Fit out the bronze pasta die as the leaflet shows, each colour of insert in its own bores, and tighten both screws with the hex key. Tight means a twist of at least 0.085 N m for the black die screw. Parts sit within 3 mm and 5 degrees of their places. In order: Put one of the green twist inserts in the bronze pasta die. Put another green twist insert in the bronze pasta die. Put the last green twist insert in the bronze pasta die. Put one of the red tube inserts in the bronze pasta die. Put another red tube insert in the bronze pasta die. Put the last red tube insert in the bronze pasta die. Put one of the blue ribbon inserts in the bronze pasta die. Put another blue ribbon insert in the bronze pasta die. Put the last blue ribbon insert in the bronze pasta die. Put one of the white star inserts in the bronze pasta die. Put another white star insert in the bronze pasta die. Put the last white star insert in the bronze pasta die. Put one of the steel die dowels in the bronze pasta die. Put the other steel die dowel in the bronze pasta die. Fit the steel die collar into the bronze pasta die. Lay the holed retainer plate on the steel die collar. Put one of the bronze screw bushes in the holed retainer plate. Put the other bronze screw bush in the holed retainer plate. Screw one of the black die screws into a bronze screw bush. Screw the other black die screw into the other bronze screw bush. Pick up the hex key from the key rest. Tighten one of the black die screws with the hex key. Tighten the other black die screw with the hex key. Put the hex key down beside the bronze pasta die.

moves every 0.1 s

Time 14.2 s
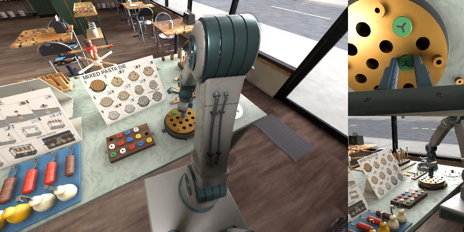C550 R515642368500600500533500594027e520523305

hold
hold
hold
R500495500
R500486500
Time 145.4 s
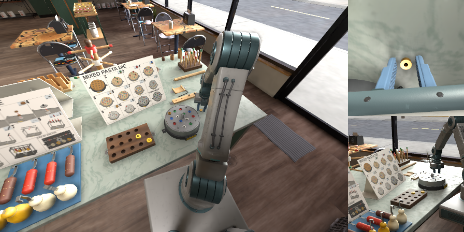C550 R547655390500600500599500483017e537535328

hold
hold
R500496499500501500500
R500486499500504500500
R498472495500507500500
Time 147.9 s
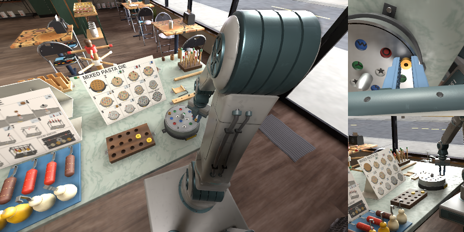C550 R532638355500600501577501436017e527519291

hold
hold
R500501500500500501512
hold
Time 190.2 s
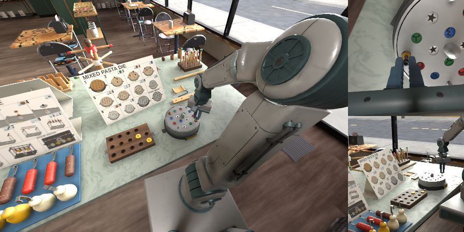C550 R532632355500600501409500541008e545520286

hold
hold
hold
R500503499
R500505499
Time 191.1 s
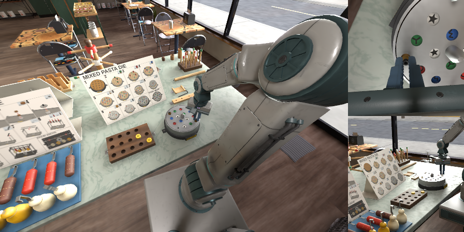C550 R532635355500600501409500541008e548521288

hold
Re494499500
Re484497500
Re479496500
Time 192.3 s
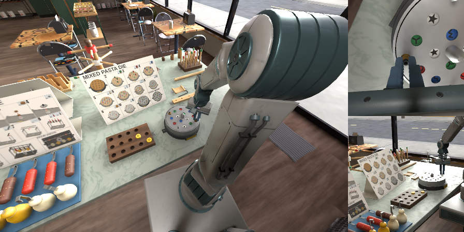C550 R532635355500600501409500541008e533519288

hold
Re495500502
hold
Re495500502
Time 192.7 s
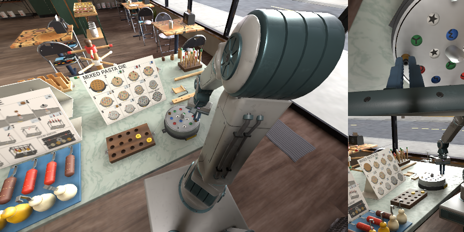C550 R532635355500600501409499541008e531519288

hold
hold
R501502499499500499500e496501502
Re494501502
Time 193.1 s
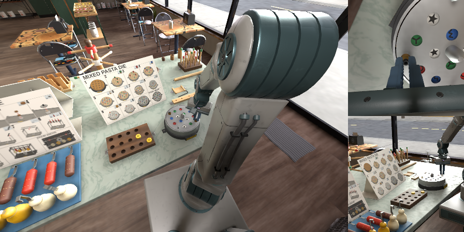C550 R532635355500600501409500541008e529519288

hold
R501502499500500500500
Re496500502
hold
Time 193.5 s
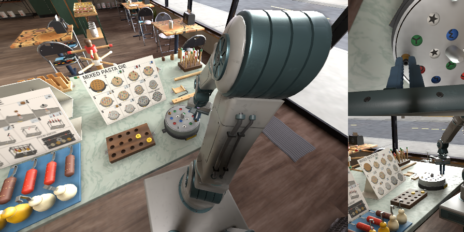C550 R532635355500600501409500541008e527519288

hold
Re495501502
hold
hold
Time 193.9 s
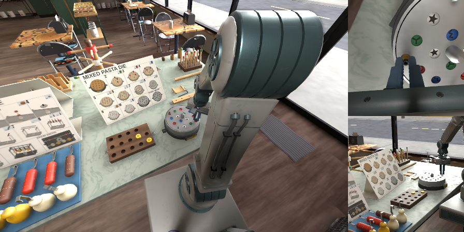C550 R532635355500600501409500540008e526519289

Re494500502
R502502499
hold
R502502499500504499500e493501502
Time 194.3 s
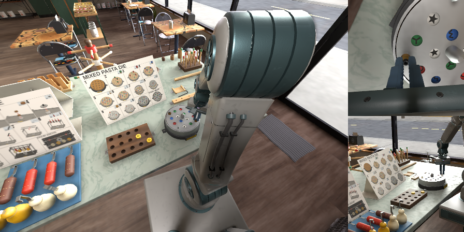C550 R532635355500600501409499540008e525519289

R502502499500523499500e493501502
R502502499500544500500
R502502500500554500500
R502502500499556500500
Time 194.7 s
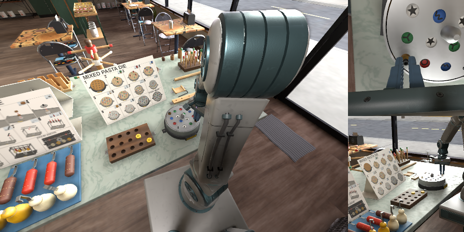C550 R532635355500600501443499582008e523519289

R501502500500556500500
R501501500500556499500
R501501500500555500500
R502501500500555500500
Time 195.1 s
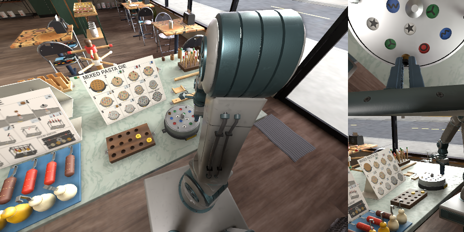C550 R532635355500600501522499598008e522519289

R502501500500556500500
R502501500500556500500
R502501500500556500500
R502501500500556500500
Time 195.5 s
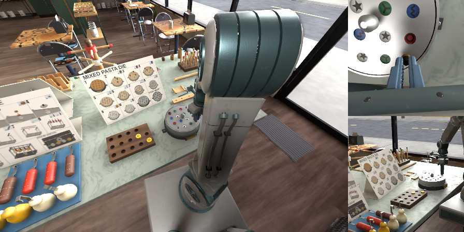C550 R532635355500600501587499549008e522519289

R502501500500556500500
R502501500500556500500
R502501500500556500500
R502501500500556500500
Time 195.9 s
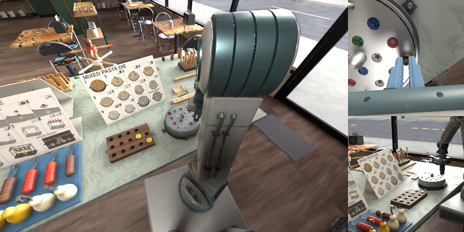C550 R532635355500600501595500468008e521519289

R502501500500556499500
R502501500500556499500e493501501
R502501500500555500500
R502501500501555500500
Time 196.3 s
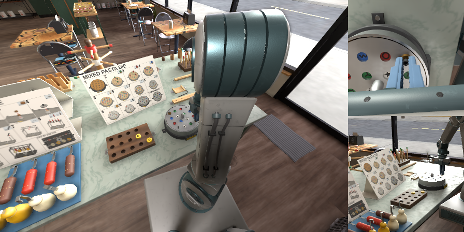C550 R532635355500600501540500408008e519519289

R502501500501556499500
R502500500500556499500
R502500500500556500500e489501502
R502500500500556500500
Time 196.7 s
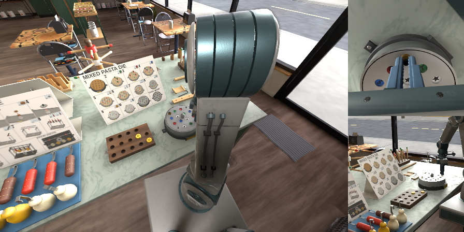C550 R532635355500600501459501409008e516519289

R502500500500556500500
R502500500500556499500e479504503
R502500500500556499500e471506504
R502500500501555499500
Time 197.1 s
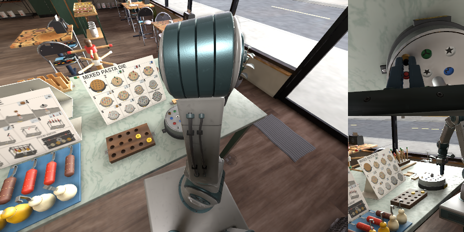C550 R532635355500600500405500470008e508521291

R502500499500555499500e449516511
R502500500500552500500e433526517
R502500500500534499500e448524514
R502500500500514499511e473514507
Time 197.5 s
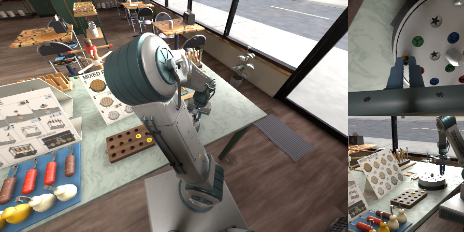C550 R532635355500600501407500537008e487529296

hold
hold
hold
R500500500500498499500
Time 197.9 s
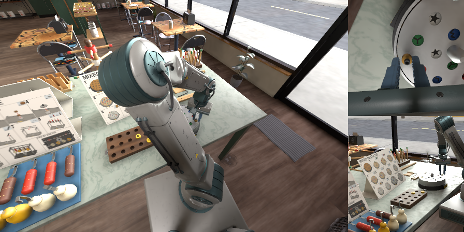C550 R532635355500600501408500540019e484530297

R500500500500480499500e499500500
R500500500500460500500
R500500500499451500500
R501500500499449500500e542481488
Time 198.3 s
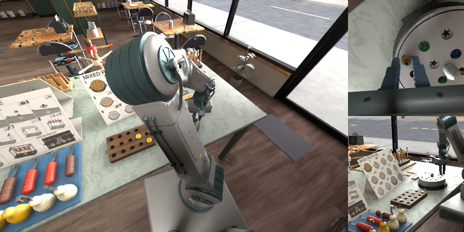C550 R532636355501600500400501492019e490527295

R500500500500448500500
R500499500500448500500
R500499500500449500500
R499500500500449500500
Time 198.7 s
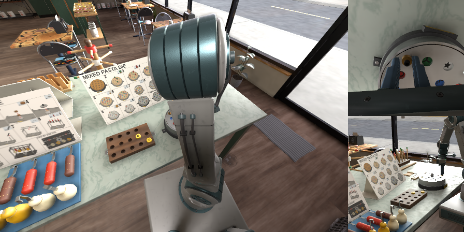C550 R532635355501600501436501424019e508521291

R500500500499449500500
R500500500499449500500
R500500500500449500500
R500500499500448500500
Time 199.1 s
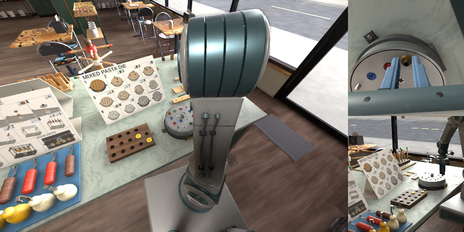C550 R532635355500600501508501400019e516519289

R500500500499448500500
R500500501499449500500
R500500500500449500500
R500500499500448500500
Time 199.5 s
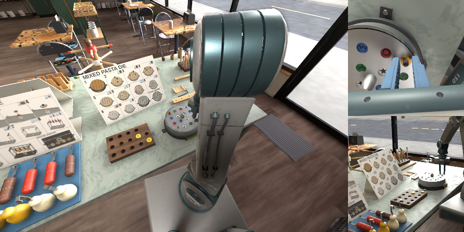C550 R532635355500600501576500435019e519519289

R500500500500448500500
R500500500500449500500
R500500500499449499500
R500500500499448499500
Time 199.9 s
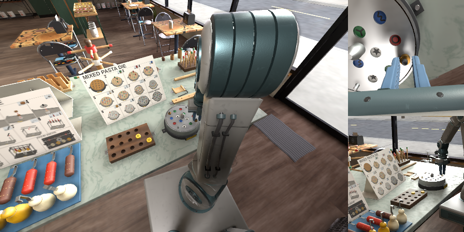C550 R532635355501600501600499508019e521519289

R500500500500448500500
R500500500500448500500
R500500500500448500500
R500500500499449500500
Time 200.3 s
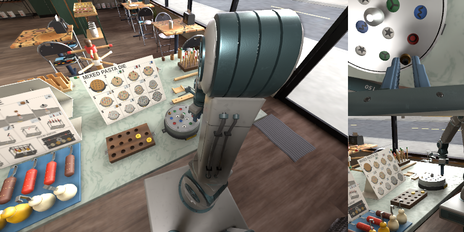C550 R532635355501600501564499577019e522519289

R501500500499449500500
R500500500500448500500
R500500500500448500500
R500500500500448500500
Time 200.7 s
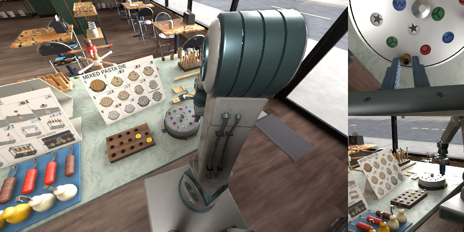C550 R532635355500600501492499600019e523519289

R500500500500448500500
R500500500500449500500
R500500500500449500500
R500500500500451500500
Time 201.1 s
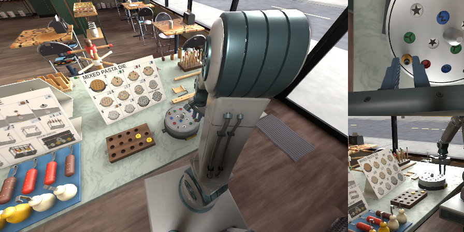C550 R532635355500600501424500565019e523519289

R500500500500468500500
R500500500500488500500
hold
hold
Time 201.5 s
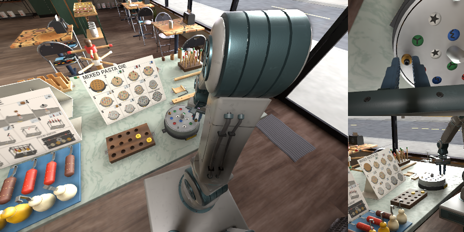C550 R532635355500600501409500540019e524519289

hold
R499499500500500500481
hold
hold
hold
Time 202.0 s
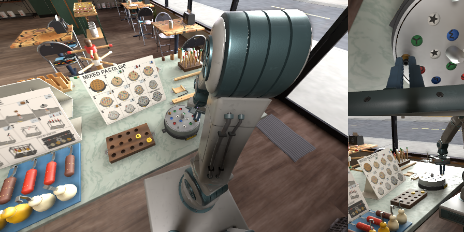C550 R532635355500600501408500540008e524519289

R500500500500504500500
R500500500500523500500
R500500500500544500500e495500501
R500500500500553500500
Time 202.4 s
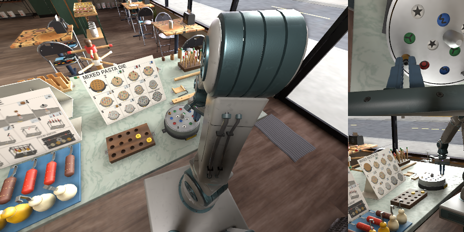C550 R532635355500600501435500576008e523519289

R500500500500555500500
R500500500500555500500
R500500500500555500500
R500500500501555500500
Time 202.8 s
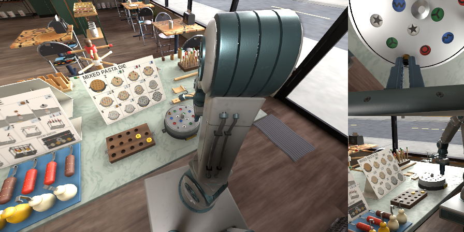C550 R532635355500600501513499599008e522519289

R500500500501555500500
R500499500500555500500
R500499500500555500500
R500499500500555500500
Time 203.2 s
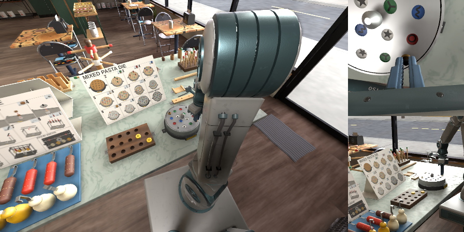C550 R532635355501600501582499557008e521519289

R500499500501555500500
R500499500501555500500
R500499500501555501500e495500501
R500499500500555501500
